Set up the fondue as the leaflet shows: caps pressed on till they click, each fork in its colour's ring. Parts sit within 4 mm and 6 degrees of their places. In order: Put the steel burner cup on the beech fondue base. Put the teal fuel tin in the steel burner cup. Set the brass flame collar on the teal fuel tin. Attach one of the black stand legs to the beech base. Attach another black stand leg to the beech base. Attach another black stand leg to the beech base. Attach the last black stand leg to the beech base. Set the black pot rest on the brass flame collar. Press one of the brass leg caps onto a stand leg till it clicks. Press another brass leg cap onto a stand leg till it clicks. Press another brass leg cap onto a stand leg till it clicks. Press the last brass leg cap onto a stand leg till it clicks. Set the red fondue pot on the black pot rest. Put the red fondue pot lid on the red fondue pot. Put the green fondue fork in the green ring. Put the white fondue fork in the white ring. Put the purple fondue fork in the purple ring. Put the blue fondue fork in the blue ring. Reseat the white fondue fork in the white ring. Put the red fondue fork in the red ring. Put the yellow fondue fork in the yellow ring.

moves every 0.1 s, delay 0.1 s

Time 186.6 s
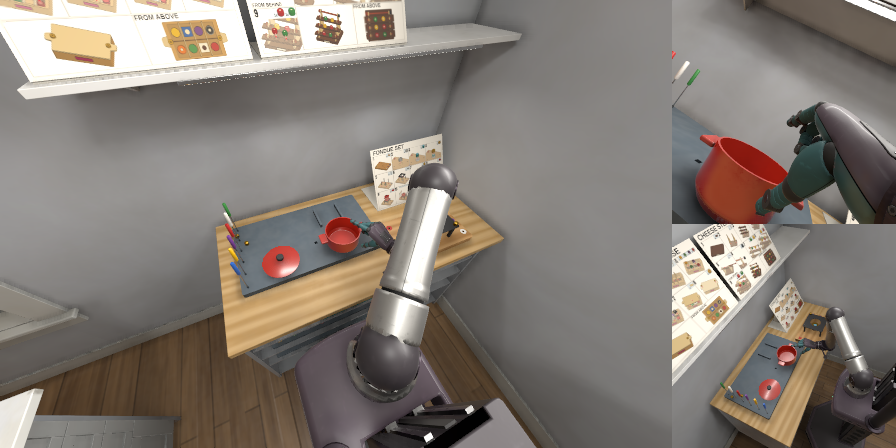C549 R520672386437556553461417540071t515488623i515604624m506544575r490541566l479539559e552580346

R474472501496500492500t500515501i500487501
R457473503494501487500t500512500i500489500
R442480504492501483500t500513500i500488500
R433488505490502481500t500507500i500490500
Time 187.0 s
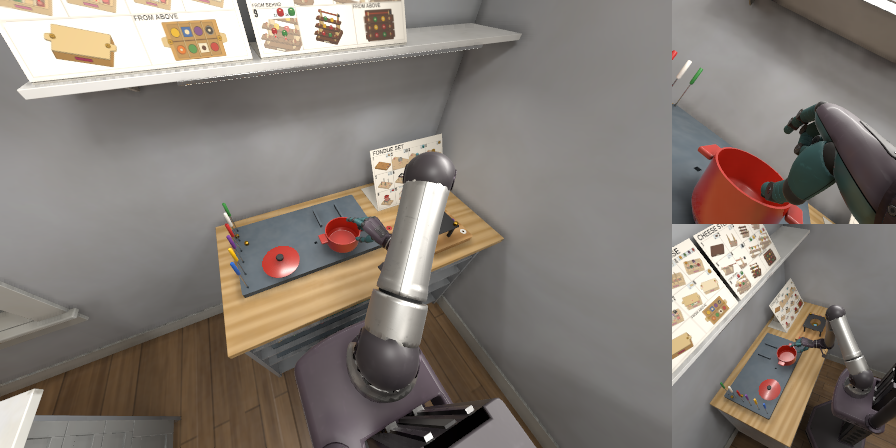C549 R514666387441562551455422543045t515506624i515589626m506544575r490541566l479539559e544570342

R429495505488502481500t500504500i500496500
R429500504487503483500t500502500i500496500
R429504504487503485500t500506499i500493499m500500499r500500499
R429508505487504486500t500502500i500498500r499500500
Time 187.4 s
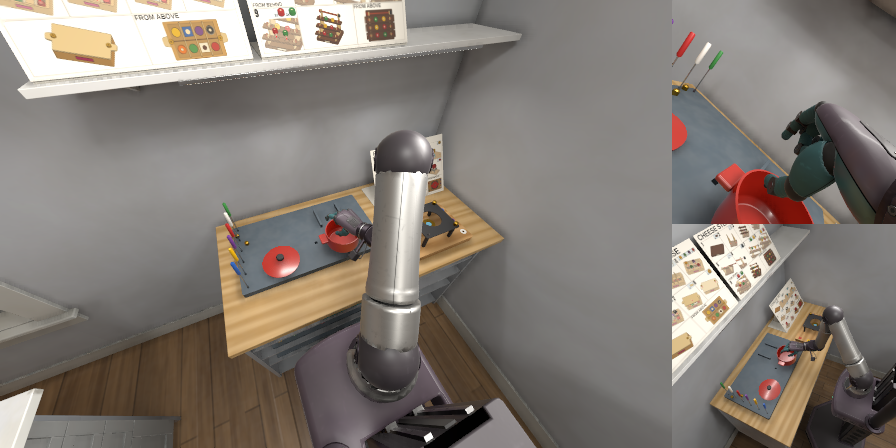C549 R493664389456579544442438553033t515514624i515580626m506544575r490541566l479539559e526556335

R429510506486504488500t501508499i501491499m500500499r500500499
R430511506486505490500t500499500i500502500m500500501r500500501
R430512505485505492500m500500501
R431513505485505494500
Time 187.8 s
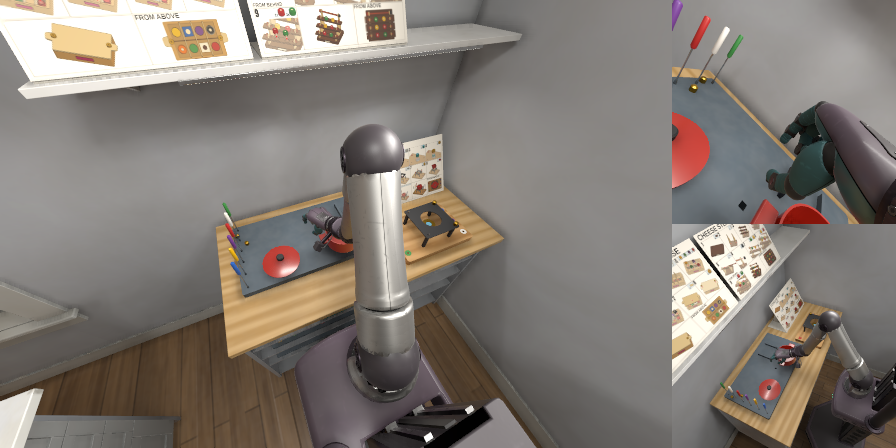C549 R471668391470590532437456563023t515520624i516572625m506544574r490540566l479539559e512551329

R431515506484505496500
R432516507484504498500
R432517507484504500500
R433517507483504502500
